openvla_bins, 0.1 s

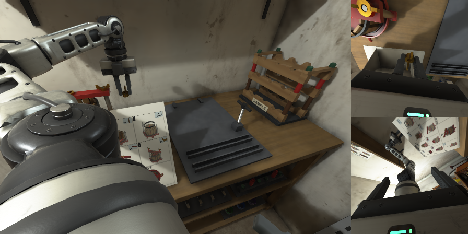R 76 176 180, -73 -50 47, -41 87 29, 110. L -192 -97 560, 2 82 57, 98 -12 14, 23. Base. Head 57 38. Camera 523, 0 -79 -61

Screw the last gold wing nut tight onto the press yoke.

128 128 128 128 128 128 255 128 128 128 128 128 128 1 128 128 136 128 128
